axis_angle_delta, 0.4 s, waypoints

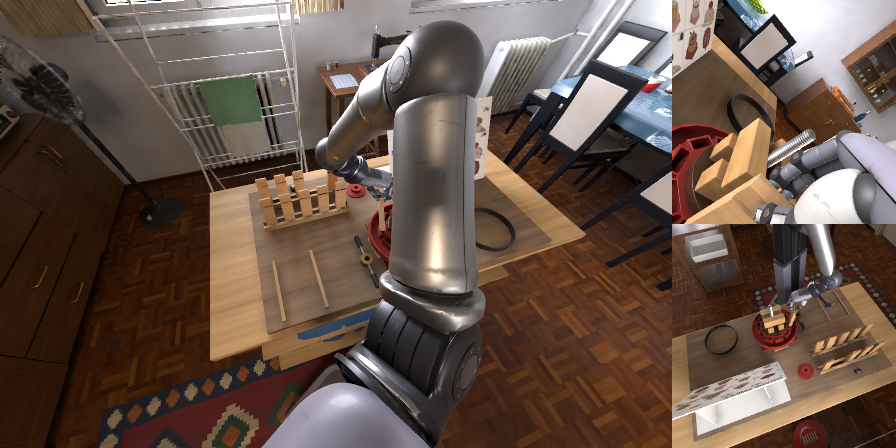R 323 -459 216, -16 -16 -97, -69 -69 23, 4, tips 13 30 104, 20 47 105, 5 47 105, -8 30 54. Base. Head -46 53. Camera 102 -55 684, 42 -43 -80, -72 -70 0

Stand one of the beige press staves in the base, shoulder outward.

position: -0.3 -0.2 -0.4; rotation: 0.06 0.09 -0.99 0.2; gripper: 0.0; thumb: 0.1 1.3 -0.5; index: -0.1 -0.6 -0.2; middle: 0.0 -0.6 -0.3; ring: 0.0 0.0 0.0
base: 0.0 0.0 0.0
